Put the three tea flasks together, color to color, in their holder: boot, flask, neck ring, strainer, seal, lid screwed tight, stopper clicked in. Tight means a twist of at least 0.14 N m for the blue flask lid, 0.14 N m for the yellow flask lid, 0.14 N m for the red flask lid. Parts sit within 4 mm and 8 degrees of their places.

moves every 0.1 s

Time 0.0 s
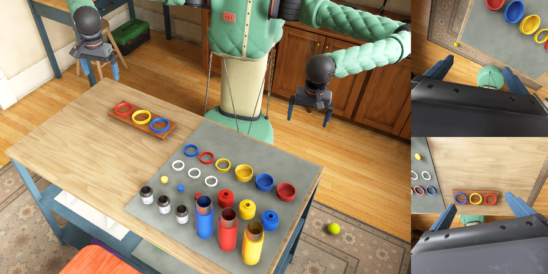C545 R409688518500600500404500529110e366652636 L591711480500600500404500529110e690672552

R499501500 L499501500
R499501500 L500501501
L502500502 B500501497
L504500502500499500500 B501502495
L507500503500498500500 B501503492
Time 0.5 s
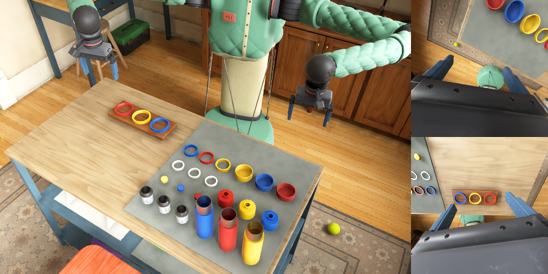C545 R408688519500600500405500530110e366652637 L591710481500600500404500529110e690672552

L510501504500498500500 B501504490
L513502505500498500500 B502505488
L516502505500497500500 B502505486
L517503506501496500500 B502506483
L519503507501496499500 B503507481
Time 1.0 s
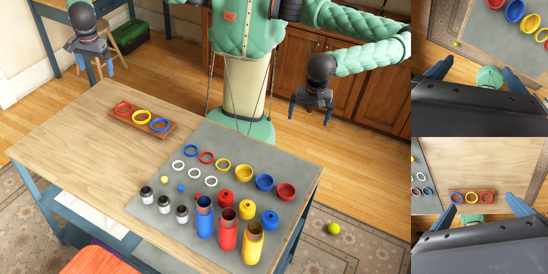C545 R402688525500600500406500534110e367652643 L591710482500600500404500528110e693673550

L521503507500496499500 B503508479
L523503507500496500500 B503508478
L524503509500496500500 B503508477
L525503510501495500500 B503509477
L525504509501495500500 B502509477
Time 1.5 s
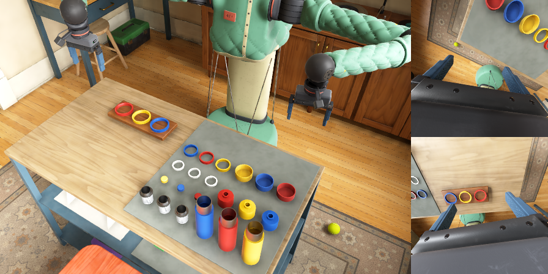C545 R393688535500600500409500542110e368652653 L591710481500600500404500528110e694676544

L527503509501495500500 B501510476
L526502511500495500500 B501510476
L526500512500495500500 B501510476
L525501512500495500500 B501509477
L524501511500495499500 B501509477
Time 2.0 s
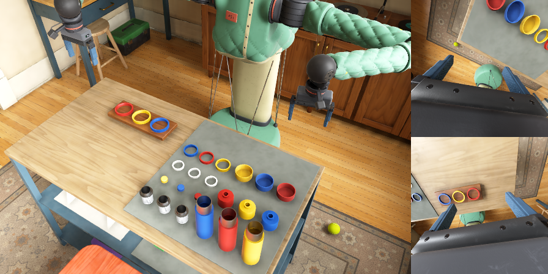C545 R385688546500600500413500550110e370652666 L591711481499600500404500528110e697678539

L523501510500496499500 B502509477
L521501509500496500500 B502509478
L521502509501496500500 B502508480
L519502509501496500500 B502507482
L517501508500497500500 B501507483
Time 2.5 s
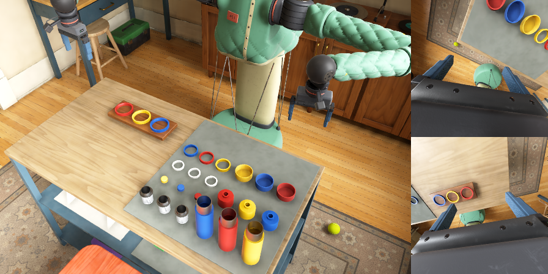C545 R378688557500600500417500556110e373652677 L591711481499600500404499528110e699681535

L515501507500497499500 B501506484
L513500506500498499500 B501505487
L510501505500498500500 B501504489
L507501503500498500500 B501503492
L504501502 B501503494
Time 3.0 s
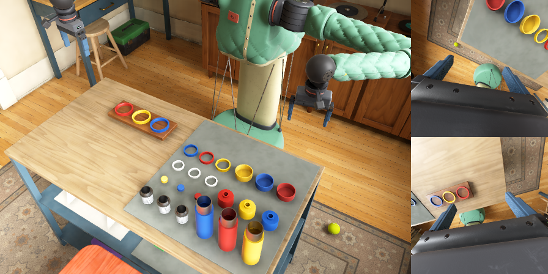C545 R375688563500600500420500559110e374652684 L591710481500600500404500528110e699682532

L502501501
hold
hold
hold
hold
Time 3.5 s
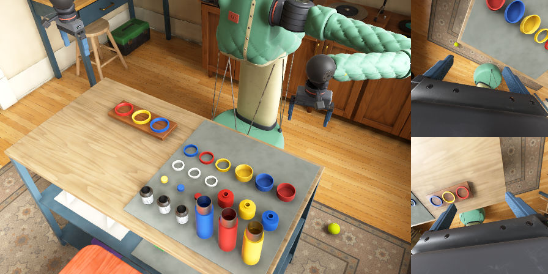C545 R375688563500600500420500560110e375652685 L591711481500600500404500529110e700682531

hold
hold
R498502500 L498503498500508500470
R497502502 L497505496500516500500
R495502503 L495508493500519500500
R494502505 L494511490500519500500
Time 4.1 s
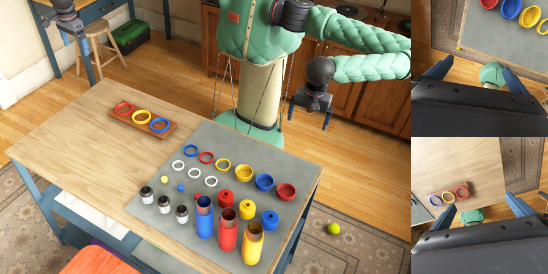C545 R374688564500600500420500560110e375652686 L590712479500600500411500545110e699682531

R493502506 L492515486500519500500
R492502508 L491519483500520499500
R490502510 L489522480500519499500
R488502512 L488524477500519500500
R486502514 L488526475500519500500
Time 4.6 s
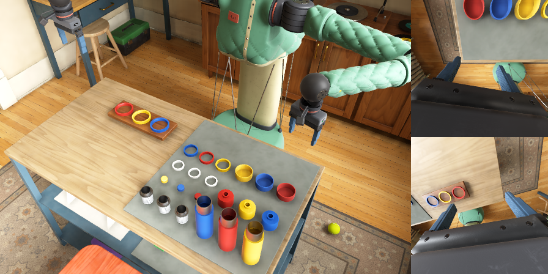C545 R370688569500600500420500560110e374653690 L586722470500600500432500573080e694683526

R486502515 L488525475499519500500
R485502517 L488526475499519500500
R484502518e500499525 L487526476500520500500
R483502518 L488526476500520500500
R483502518e500499518 L488526475500519500500e491499493
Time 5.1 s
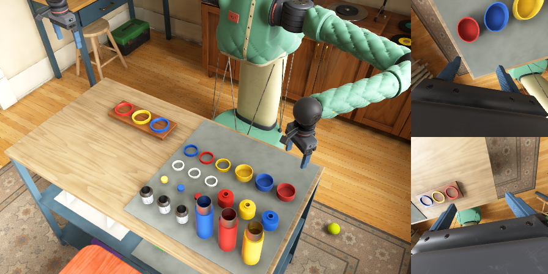C545 R363688577500600500420500560110e373654698 L581735457500600501462500592080e686685519

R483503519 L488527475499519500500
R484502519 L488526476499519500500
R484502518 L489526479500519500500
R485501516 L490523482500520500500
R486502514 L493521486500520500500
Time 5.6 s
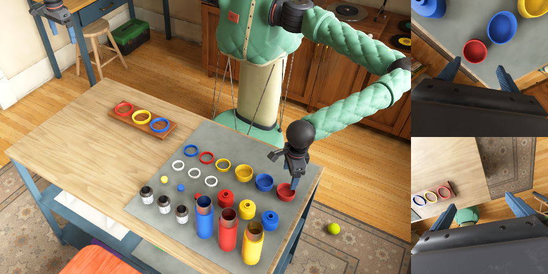C545 R355688587500600500420500560110e373657706 L576748446500600501496499600080e678687513

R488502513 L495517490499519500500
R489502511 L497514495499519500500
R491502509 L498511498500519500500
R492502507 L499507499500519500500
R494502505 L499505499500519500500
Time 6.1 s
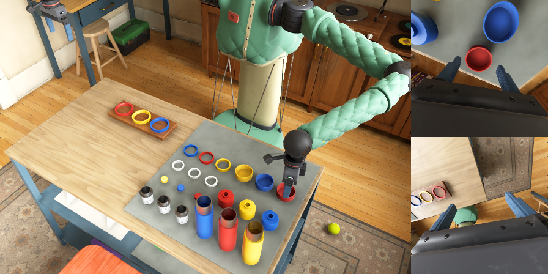C545 R351688592500600500420500560110e373658711 L574753443500600500527500596080e675688512

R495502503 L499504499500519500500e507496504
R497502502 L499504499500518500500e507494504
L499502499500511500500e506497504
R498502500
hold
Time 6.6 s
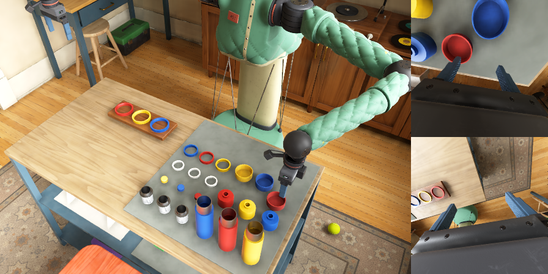C545 R349688593500600500420500560110e373658712 L574754443500600500552500585080e675688512

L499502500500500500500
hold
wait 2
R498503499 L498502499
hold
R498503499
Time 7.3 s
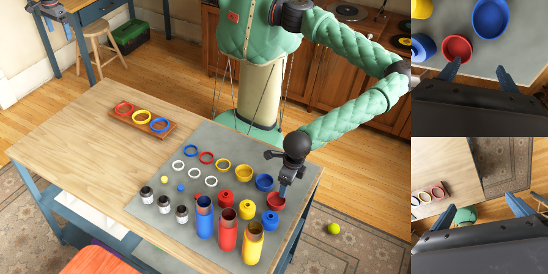C545 R349688593500600500420500560110e373659711 L574755443500600500552500585080e675688512

L499502499
hold
L498500498500501500500
L496497496500504500500
L490495491500507500500
L482495484500509500500
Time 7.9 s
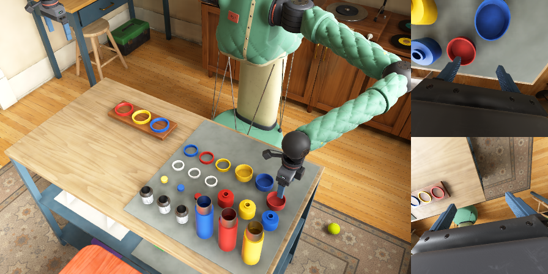C545 R349688593500600500420500560110e373659711 L572753441500600500558500581080e673688510

L477497479500510500500
L479500480500511500500
L484504485500512500500
L491506492499512500500
L497507496499510500500e503496501
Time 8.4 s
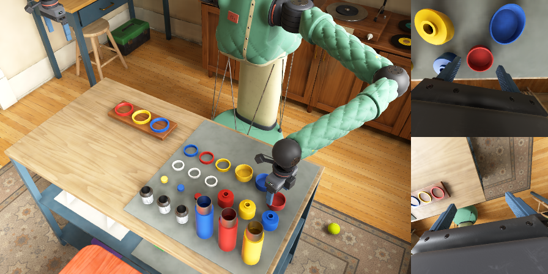C545 R349688593500600500420500560110e373659711 L564754433500600500573500568080e664689505

Re502496508 L499506499500509500500
L499504499500507500500
hold
L499503499
hold
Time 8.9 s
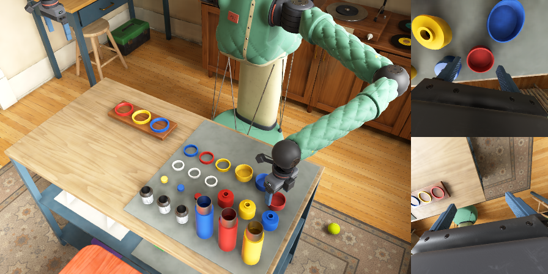C545 R349688593500600500420500560110e373658712 L564755433500600500578500562080e663688505

hold
L500504501
L500508501
L500514501
L500518500
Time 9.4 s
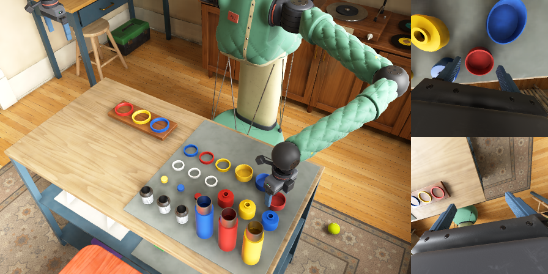C545 R349688593500600500420500560110e373658712 L564758434500600500578500562080e663689505

L499516499
L499512499
hold
hold
hold
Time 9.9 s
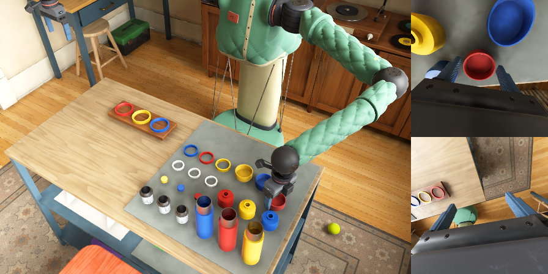C545 R349688593500600500420500560110e373658712 L564762434500600500578500562080e663691505

L499502499500500500464
L499502499
hold
hold
L499498500
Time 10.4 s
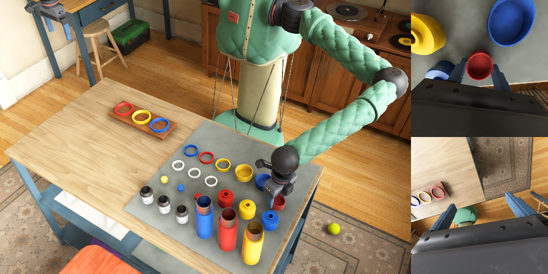C545 R349688593500600500420500560110e373658712 L564762434500600500578500562052e663691505

L499493500
L497485499500499500500
L492475499
L482472503500498499500
L469475511500498499495e490489495
